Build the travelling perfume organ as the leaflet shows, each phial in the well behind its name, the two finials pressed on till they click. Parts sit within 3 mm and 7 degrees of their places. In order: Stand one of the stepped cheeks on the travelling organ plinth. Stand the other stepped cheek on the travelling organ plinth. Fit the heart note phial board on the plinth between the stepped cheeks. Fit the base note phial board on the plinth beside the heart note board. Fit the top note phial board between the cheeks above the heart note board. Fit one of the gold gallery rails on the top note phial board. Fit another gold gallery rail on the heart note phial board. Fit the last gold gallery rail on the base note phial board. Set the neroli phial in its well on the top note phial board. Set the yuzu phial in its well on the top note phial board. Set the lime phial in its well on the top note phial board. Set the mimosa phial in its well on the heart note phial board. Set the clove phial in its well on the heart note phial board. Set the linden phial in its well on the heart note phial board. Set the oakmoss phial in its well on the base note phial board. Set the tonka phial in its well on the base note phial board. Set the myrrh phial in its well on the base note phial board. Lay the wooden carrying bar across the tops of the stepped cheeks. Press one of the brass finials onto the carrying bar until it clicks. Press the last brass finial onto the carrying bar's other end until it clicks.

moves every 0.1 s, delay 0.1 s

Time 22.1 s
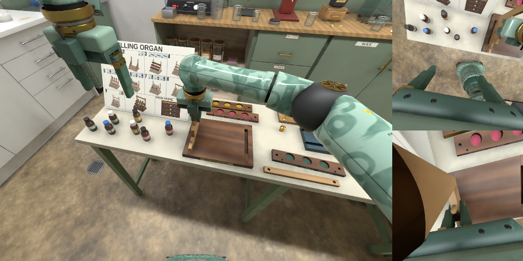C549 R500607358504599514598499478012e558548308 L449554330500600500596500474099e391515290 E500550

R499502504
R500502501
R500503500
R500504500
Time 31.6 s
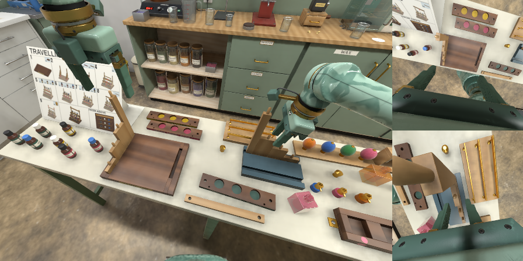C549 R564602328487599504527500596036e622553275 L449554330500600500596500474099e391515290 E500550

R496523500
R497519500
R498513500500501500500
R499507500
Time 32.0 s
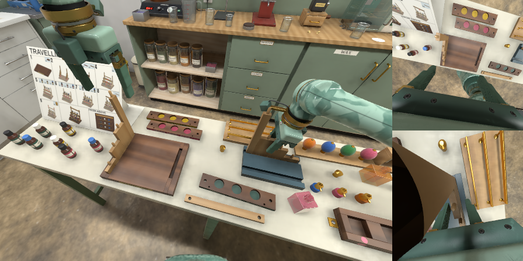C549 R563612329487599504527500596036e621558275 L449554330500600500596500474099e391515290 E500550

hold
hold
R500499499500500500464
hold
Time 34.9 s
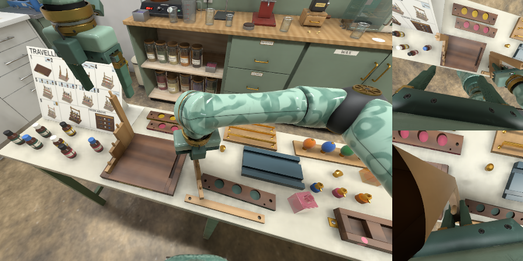C549 R500605316498599514599500514012e571549308 L449554330500600500596500474099e391515290 E500550

R475497501500518500500
R477499501500517501500
R483501501501513501500e481501499
R491503501501507500500e488504499
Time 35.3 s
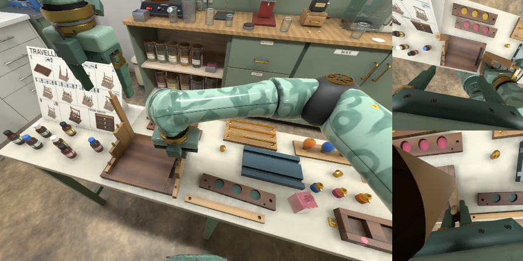C549 R487605317502599513599500483012e558545309 L449554330500600500596500474099e391515290 E500550

R496503500500503500500
R499502499
R500500499
hold
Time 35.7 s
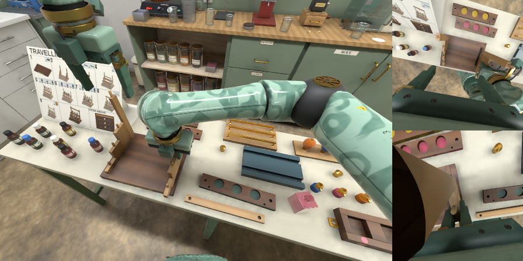C549 R484606317503599513597500476012e555546309 L449554330500600500596500474099e391515290 E500550

hold
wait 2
R499500505500501500500
R499501510
R498503516
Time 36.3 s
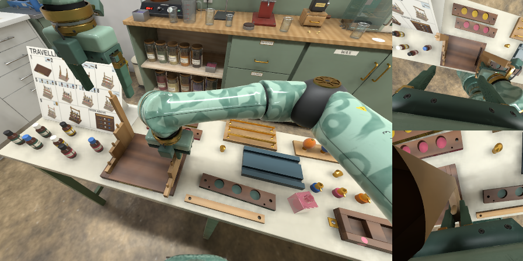C549 R484606318503599513597500476012e554546309 L449554330500600500596500474099e391515290 E500550

R498503519
R498502515500501500500
R498501510
R499502505
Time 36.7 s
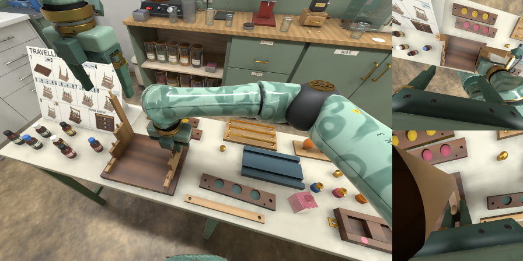C549 R484608325504599513597500475012e553548308 L449554330500600500596500474099e391515290 E500550

R500503501
R500504499
R500504499
R500505499
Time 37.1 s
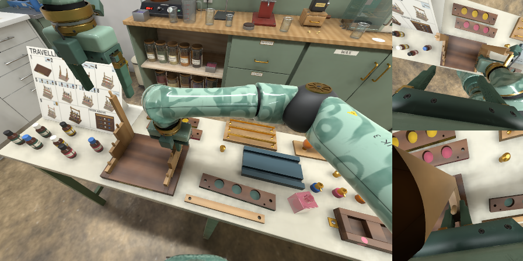C549 R483609326504599513597500475012e552549308 L449554330500600500596500474099e391515290 E500550

R500506499
R500505500
R500504500
R500502499
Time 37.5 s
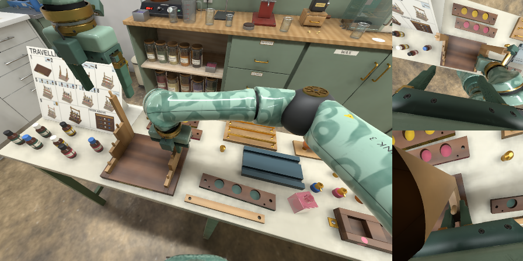C549 R483612326504599513597500475012e552551308 L449554330500600500596500474099e391515290 E500550

hold
hold
R500500499500500500516
hold
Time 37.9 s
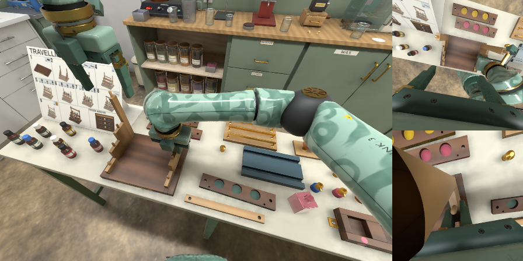C549 R483613326504599513597500475012e552551308 L449554330500600500596500474099e391515290 E500550

hold
hold
R500498500
R500491499
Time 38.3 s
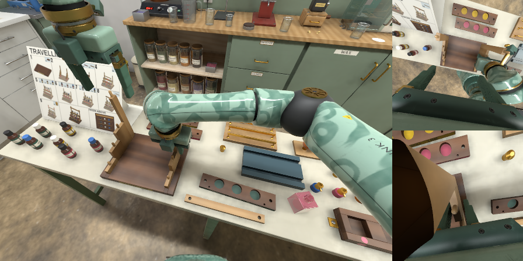C549 R483613326504599513597500475028e552551308 L449554330500600500596500474099e391515290 E500550

R500482497
R500471495
R500464493500500500540 L501500500
R505470487499500500540 L502504503
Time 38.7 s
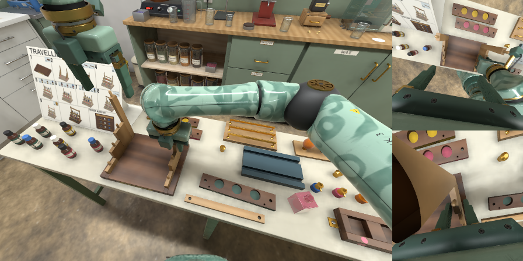C549 R483606325504599513597500475028e553546309 L449554330500600500596500474099e391515290 E500550

R512482480498500500540e513487502 L505511507
R523497472498501500531e523496501 L509525512
R532508467497502500500e531502500 L513539517
R540515472495503501500e540509498 L515546520
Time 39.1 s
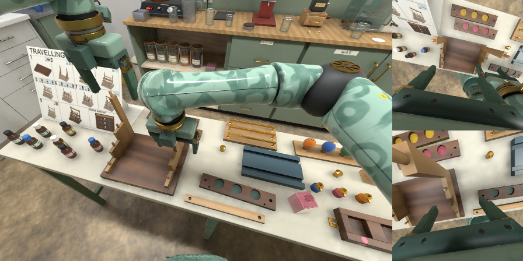C549 R488597317503599512597500474099e559539309 L451560333500600500596500474099e393519293 E500550

R546518480494503501500e548514494 L516549521
R550519486495503501500e552517489 L519548522
R551519487496503501500 L523546522
R550520485496502501500 L525545523
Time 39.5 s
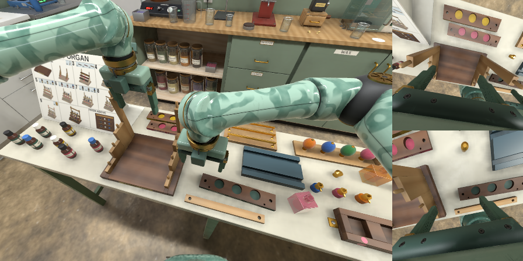C549 R507604307501600505596500471099e578545307 L458581343500600499596500474099e400532300 E500550

R547521484497502501500 L525544525
R541520485498501500500 L524544526
R533518487 L522543526
R520515491499500499500 L519540523
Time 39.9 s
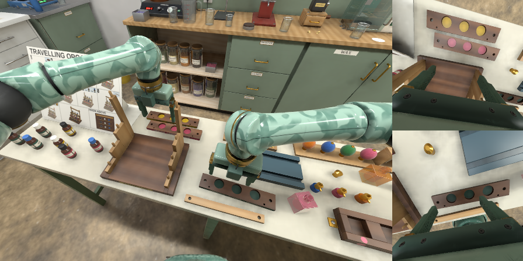C549 R527613301499600501595501468099e599551297 L468600353500600499596500474099e414544306 E500550

R510511495499501500500 L516535518
R504506498 L510525511
L505515506
L502506503
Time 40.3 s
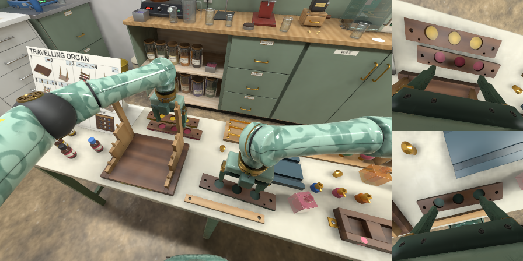C549 R533618298499600500595500467099e604554293 L475615361500600499596500474099e427553308 E500550

L500502501
R500500500
hold
hold
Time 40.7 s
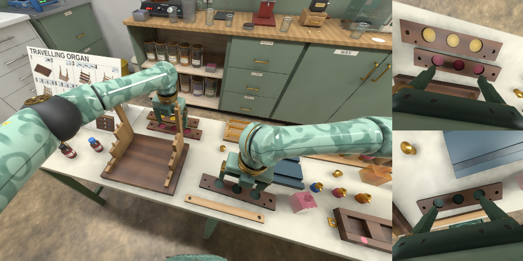C549 R533618298500600500595500467099e604554293 L476617362500600500596500474099e428554308 E500550

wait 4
L500499499
hold
hold
L501505501
L502512503
L502518504499500501500
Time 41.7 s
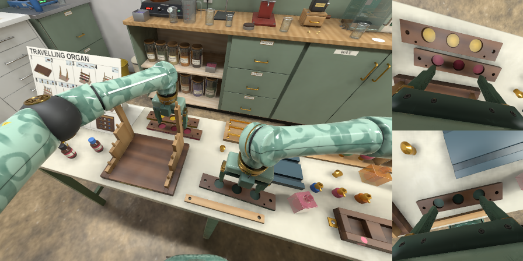C549 R533618299500600500595500467099e604554293 L476618362500600500596500474099e429555308 E500550

L502519505
L501516502
L500511500
L500505500
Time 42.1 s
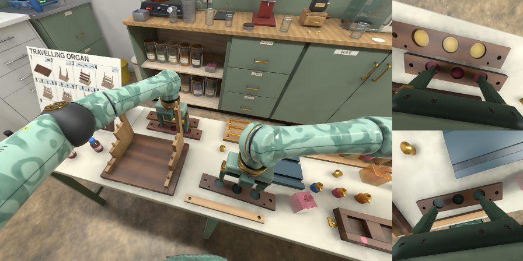C549 R533618298500600500595500467099e604554293 L477626364499600499596500474099e434559307 E500550

hold
hold
L500500499500500500460
L499500499500500500460
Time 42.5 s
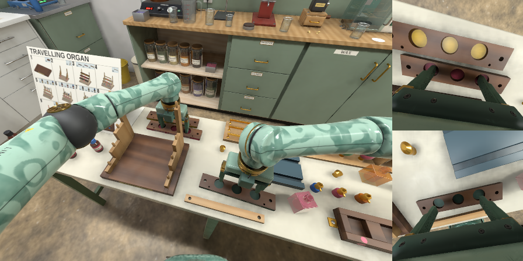C549 R533618298500600500595500467099e604554293 L477627364499600499596500474099e435559307 E500550

L500499500500500500460
L500499500500500500490
L500498499500500500490
L500491499500500500490
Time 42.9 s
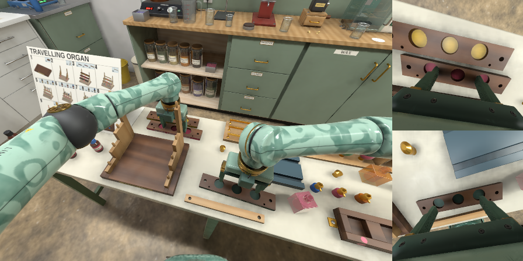C549 R533618298500600500595500467099e604554293 L477627364499600499596500474082e435559307 E500550

L499481500
L499467500
L497454499
L493447497500500500500
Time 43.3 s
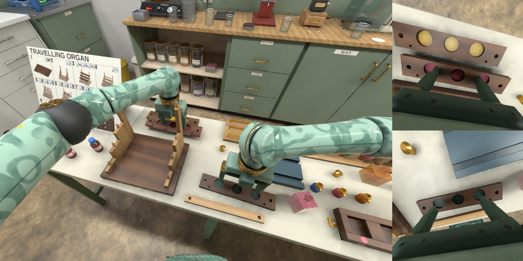C549 R533618298500600500595500467099e604554293 L476620364499600499596500474082e432556308 E500550

L490445497
L488445496
L487446495
L485447492
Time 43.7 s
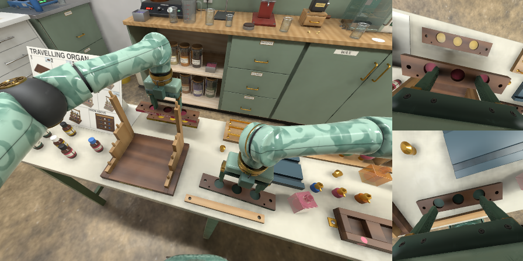C549 R533618298500600500595500467099e604554293 L473597363500600500596500474082e425544309 E500550

L484447489500499500500
L484449484
L484451479
L483457473
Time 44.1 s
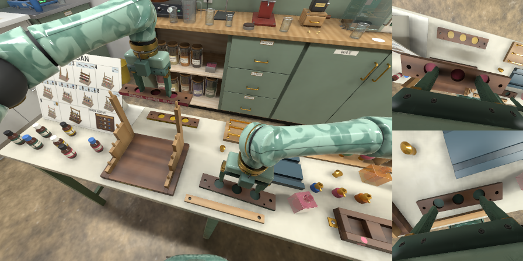C549 R533618298500600500595500467099e604554293 L466575358500600500597500474082e416531307 E500550

L482465469
L481482465499499500500
L480499463
L479517463
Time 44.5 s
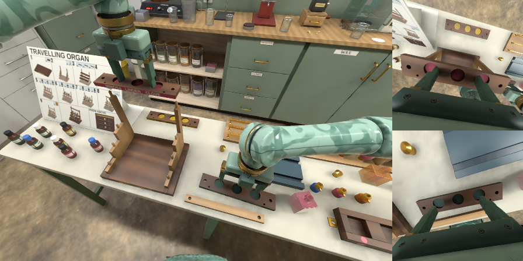C549 R533618299500600500595500467099e604554293 L459561348500600501597501475082e404521300 E500550

L479531465
L481540469
L484544472499499499500
L487546477
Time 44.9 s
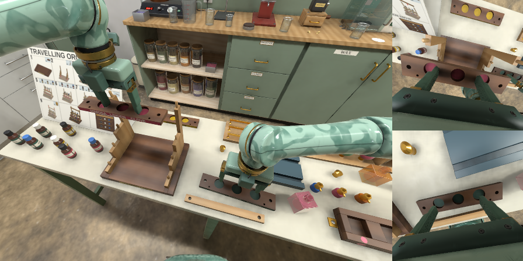C549 R533618298500600500595500467099e604554293 L450572331500600500597500475082e389527292 E500550

L490546482500500500500
L493543488
L496538492
L498527496
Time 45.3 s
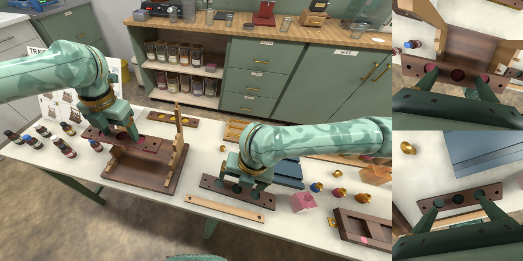C549 R533618298500600500595500467099e604554293 L445592324500600500597500476082e383539287 E500550

L500515498
L500506499
L500502500
hold
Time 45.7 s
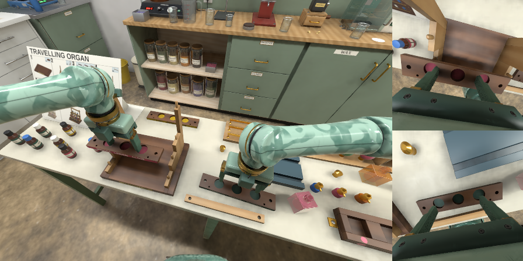C549 R533618298500600500595500467099e604554293 L444601323500600500597500476082e382544286 E500550

hold
hold
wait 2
L507500500
L514501501
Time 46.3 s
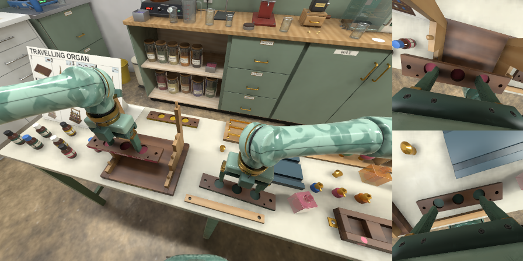C549 R533618298500600500595500467099e604554293 L445601323500600500597500476082e382544286 E500550

L520502503
L523503503499500500500
L519502502e515505513
L512501502
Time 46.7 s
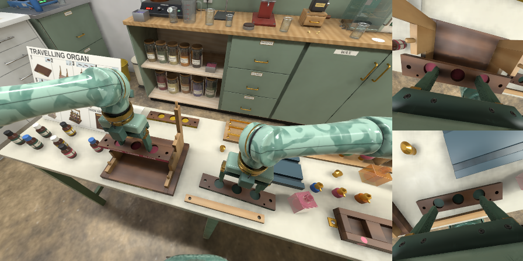C549 R533618298500600500595500467099e604554293 L453602324500600499597500476082e388544291 E500550

L506502500
L502503500
L500504499
L500505499
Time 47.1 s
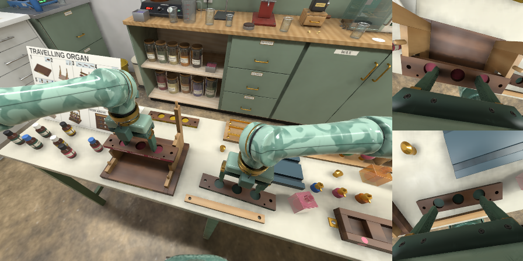C549 R533618298500600500595500467099e604554293 L456603324500600499597500476082e390546293 E500550

L500507500
L500508500
L500508499
L500507499
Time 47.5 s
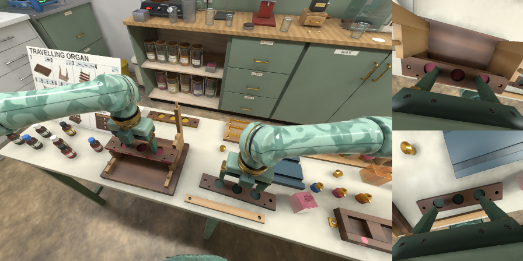C549 R533618298500600500595500467099e604554293 L456606324500600499597500476082e390548293 E500550

hold
L500501500
L500501500500500500500
hold
L500501500500500500513
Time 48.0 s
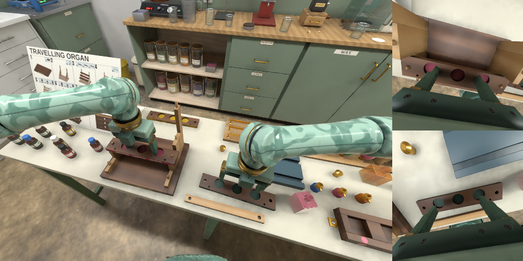C549 R533618298500600500595500467099e604554293 L455608324500600499597500476082e391549293 E500550

R500505499
R500512498
R500518498499500500500
R500520499
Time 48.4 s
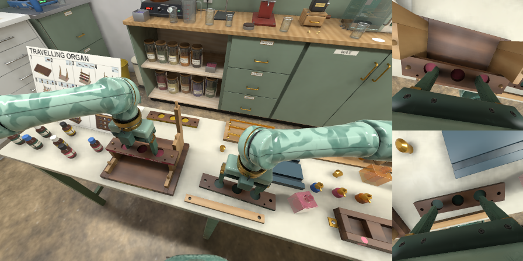C549 R533622298500600500595500467099e604556293 L455608324500600499597500476082e391549293 E500550

R500516499
R500510499500500500460 L500498499
R500505500500500500460 L500491499
R500502500500500500460 L500483500500501500460
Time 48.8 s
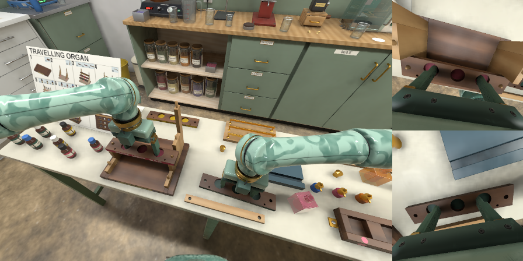C549 R533628298500600499595500467082e604560291 L455607324500600499597500476095e391549293 E500550

R500502500500500500490 L501479501500506500460
R500502500500500500490 L502476502500512500460
R500502500500500500490 L501473501501516500486
L499473501501517499500
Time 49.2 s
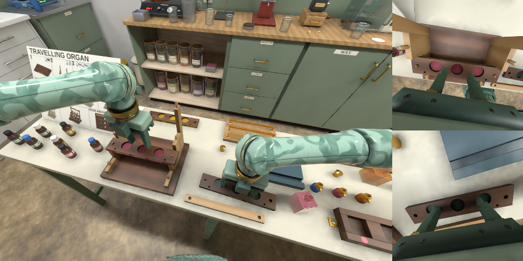C549 R533628298500600499595500467082e604560291 L456598325500600500593500464042e391544294 E500550

L498479500500511500500
R500500500 L499486498500504500500
R500493500e500499500 L500492499500501500500
R500482500 L500497499
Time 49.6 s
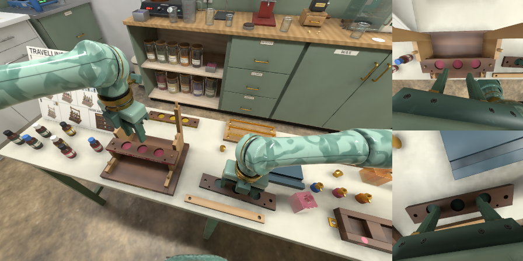C549 R533627297500600498595500467082e604560291 L455590324500600500588500452042e390539293 E500550

R500466499
R499452499500501500500
R496446499500506500500
R493445498500511499500 L500499500
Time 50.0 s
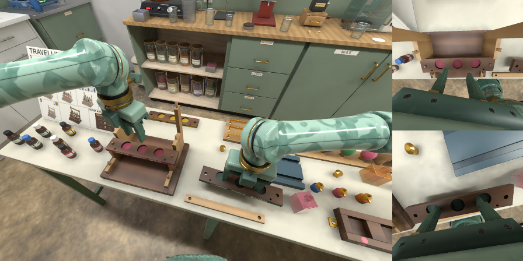C549 R532611298499600499594500466082e604552293 L455590324500600500588500452042e390539293 E500550

R492450498500511499500
R492458498499510500500
R494471498e494479503
R495483498500502500500
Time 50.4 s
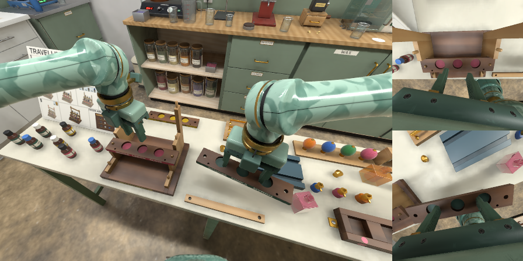C549 R529592297500600499587500452082e602534297 L456589324500600500588500452042e390538294 E500550

R497491499
hold
hold
hold
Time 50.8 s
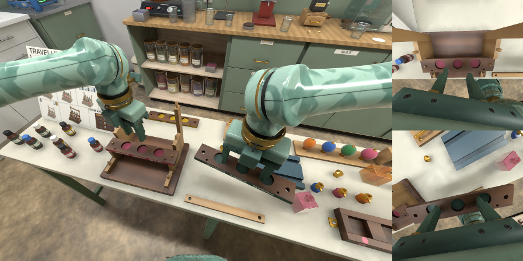C549 R528588297500600499587500451082e600531298 L456589324500600500588500452042e390538293 E500550

hold
B500501501
B502508507
B505521519
B507535532
